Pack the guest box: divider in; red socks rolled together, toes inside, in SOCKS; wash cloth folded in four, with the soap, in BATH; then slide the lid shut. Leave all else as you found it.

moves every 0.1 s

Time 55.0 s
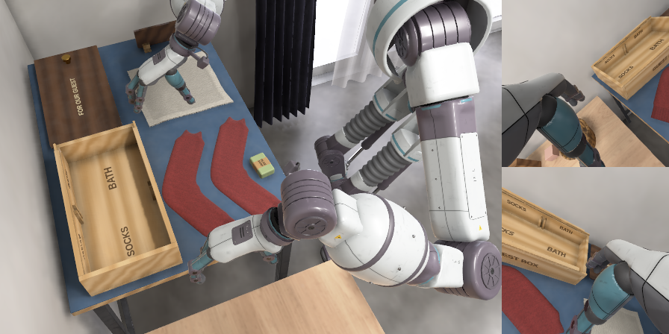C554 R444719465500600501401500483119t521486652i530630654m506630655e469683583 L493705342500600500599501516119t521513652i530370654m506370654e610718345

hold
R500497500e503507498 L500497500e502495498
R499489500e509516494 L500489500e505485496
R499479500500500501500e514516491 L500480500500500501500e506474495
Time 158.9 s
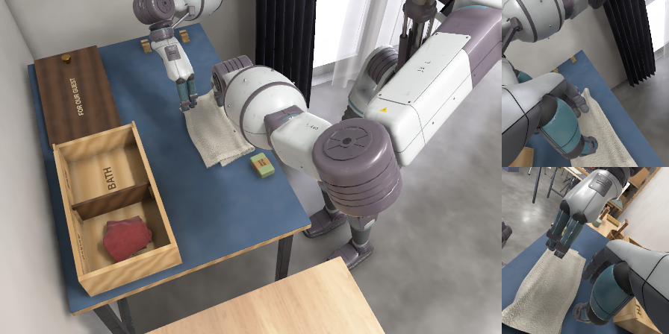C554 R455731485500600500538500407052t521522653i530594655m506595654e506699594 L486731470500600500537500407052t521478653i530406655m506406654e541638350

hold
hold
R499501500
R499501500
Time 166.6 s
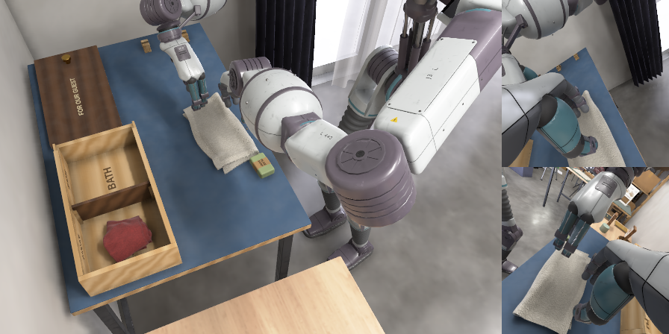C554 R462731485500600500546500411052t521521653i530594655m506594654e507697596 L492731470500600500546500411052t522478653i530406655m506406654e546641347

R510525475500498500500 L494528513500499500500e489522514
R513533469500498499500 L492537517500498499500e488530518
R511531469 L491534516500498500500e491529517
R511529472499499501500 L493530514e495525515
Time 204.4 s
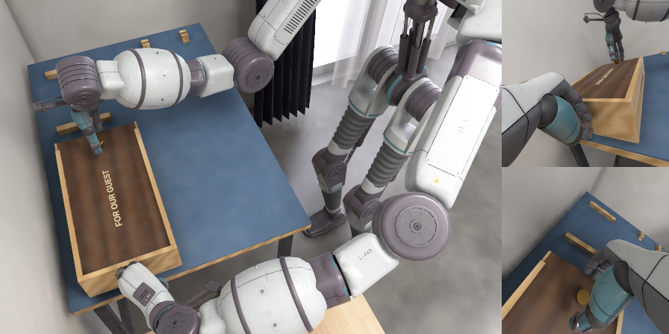C554 R398730445509597477465524590085t522505653i530611655m506609654e499705486 L440743350481587546580541456005t521454653i530428656m506430654e570676346

R502502496m499500500 Li501497500
R502502496 Li500497500
Li500497500
R501503499
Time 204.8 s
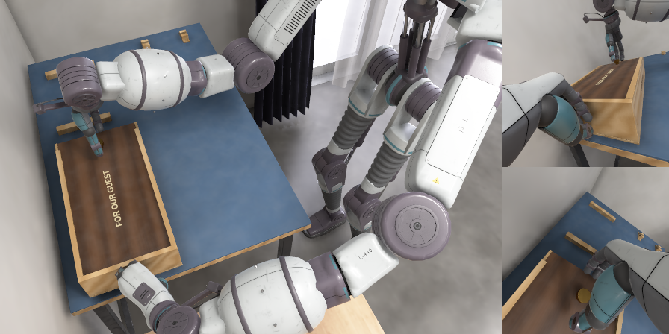C554 R399730444509597478464524590086t522505653i530612655m506612654e499705485 L440743350481587546580541456004t521454653i530429655m506430654e570676346

Rm500497501 Li500497501
R500498500t499498500i500502500m500499501e503500494 L501498499t500503500i500495501m500498500
R500481504e511495476 L508488490499499500500t500506500i500490501m500494500
R502465510500498501500m499500500e517493467 L516477482496498500500t500509500i500486500m500491500
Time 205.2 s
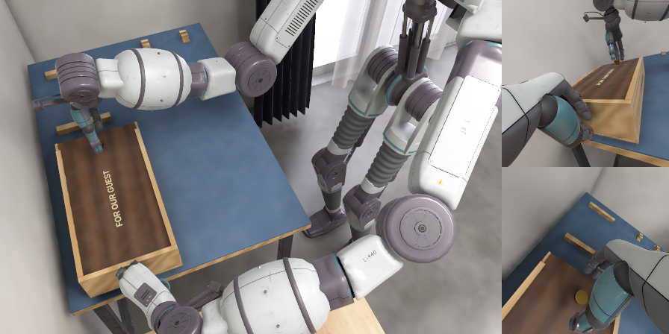C554 R398726445510597477464525590088t521503653i530613655m506611655e501705481 L442740348481587545581540456013t521458653i530423655m506426654e572676345

R511461517502494505500t500499500m500501500e520503483 L524470482492495500500t500511500i500488499m500489500
R520471525505489508500m500502500e522520509 L529473492490494500500t500512500i500492499m500489500
R525480530506487508500e522530525 L531475502488492500500t500512500i500493500m500489500
R524478531505486509500e518528532 L529471505486492500500t500512500i500492500m500489500
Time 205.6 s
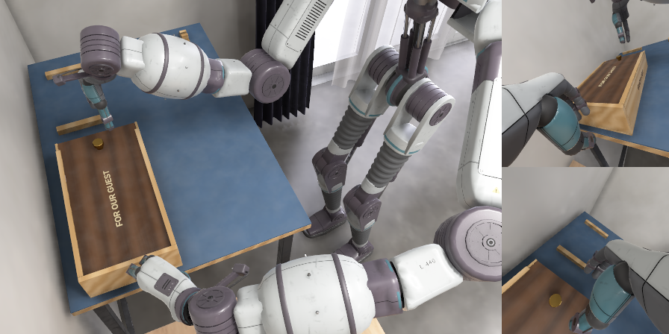C554 R405715453503598482451517586090t521503653i530613655m506613655e509711481 L452731344478592531584534458036t521470653i530413654m506414654e592667332

R524478530505486509500e515526537 L529470505486492500500t500510500i500492500m500490500
R525480529506486508500e513525541 L530474505487492500500i500494500
R526481528506486508500e512522541 L530475505487492500500
R525478528505486509500e513519540 L529473505487492500500
